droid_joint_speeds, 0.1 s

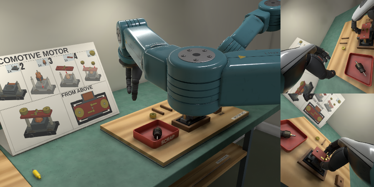R joints 105 8 -110 98 57 -79 107, 511 8 99, 0 0 -100, 99 -15 0, 29, tips 15 25 124, 24 69 125, 7 69 125. L joints 90 44 -76 79 89 -61 -10, 613 210 171, 0 0 -100, -72 69 0, 42, tips 15 -18 124, 24 -75 125, 7 -75 125. Torso joints 296. Base. Camera 114 822 472, 57 -74 -36, -79 -61 1

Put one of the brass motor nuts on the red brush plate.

[0.00, 0.00, 0.00, 0.00, 0.00, 0.00, 0.00, 0.85, 0.000, 0.000, 0.000, 0.000, 0.000, 0.000, 0.000, 0.000, 0.000, 0.00, 0.00, 0.00, 0.00, 0.00, 0.00, 0.00, 0.56, 0.000, 0.000, 0.000, 0.000, 0.000, 0.000, 0.000, 0.000, 0.000, 0.000, 0.000, 0.000, 0.00]
